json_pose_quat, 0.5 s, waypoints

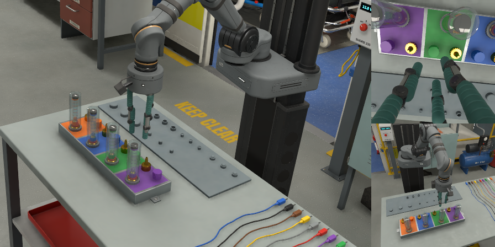R 580 216 138, 0 0 -100, 85 -52 0, 39. Base. Camera 1232 1496 990, -46 -74 -50, -87 48 9
{"arm": {"position": [0.580, 0.216, 0.138], "rotation": [0.001, 0.872, 0.489, 0.002], "gripper": 0.039}, "base": [0.000, 0.000, 0.000]}

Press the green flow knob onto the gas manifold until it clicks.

{"arm": {"position": [0.536, 0.210, 0.193], "rotation": [0.000, 0.872, 0.489, -0.001], "gripper": 0.070}}
